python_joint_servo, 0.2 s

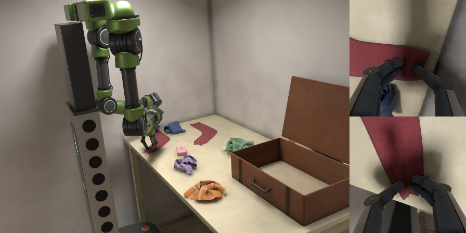R joints -54 -8 96 38 -73 106, 236 101 18, 0 0 -100, 51 -86 0, 16, tips 0 -16 146, 12 17 147, -12 16 147. L joints 15 -12 98 -40 -79 -97, 371 369 18, 1 0 -100, -4 100 0, 20, tips 0 20 145, 12 -18 146, -12 -18 147. Torso joints 711. Base. Camera -359 -1692 815, 38 87 -31, 90 -42 -9
right.servo_j([-0.937, -0.148, 1.667, 0.668, -1.270, 1.852])
right.gripper.move(0.016)
right.move_thumb(0.000, -0.016, 0.146)
right.move_index(0.012, 0.017, 0.147)
right.move_middle(-0.012, 0.016, 0.147)
left.servo_j([0.260, -0.203, 1.718, -0.690, -1.381, -1.700])
left.gripper.move(0.020)
left.move_thumb(0.000, 0.020, 0.145)
left.move_index(0.012, -0.018, 0.146)
left.move_middle(-0.012, -0.018, 0.147)
torso.move(0.711)
base.move(0.000, 0.000, 0.000)

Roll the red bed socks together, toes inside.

right.servo_j([-0.937, -0.148, 1.665, 0.670, -1.269, 1.850])
right.gripper.move(0.005)
right.move_thumb(0.000, -0.010, 0.146)
right.move_index(0.012, 0.011, 0.147)
right.move_middle(-0.012, 0.010, 0.147)
left.servo_j([0.247, -0.205, 1.716, -0.690, -1.386, -1.689])
left.gripper.move(0.011)
left.move_thumb(0.000, 0.014, 0.145)
left.move_index(0.012, -0.013, 0.146)
left.move_middle(-0.012, -0.013, 0.147)
